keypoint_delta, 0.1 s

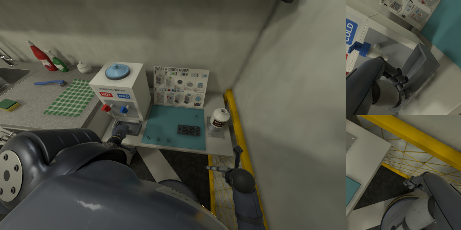R 222 642 122, -49 81 32, 85 53 -4, 96, tips 15 -12 123, 21 106 124, 4 106 125, -13 107 122, -28 104 102. L -308 671 345, -30 88 36, -23 30 -92, 0, tips 15 -41 124, 23 -53 125, 6 -54 126, -10 -41 57, -21 -41 52. Base. Head 28 54. Camera 763, 0 81 59, 100 0 0

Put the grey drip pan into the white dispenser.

R500500500 L458509504497498505498498505t503479491i497511495m499513493r499499499l500500500 B500500500 E500500
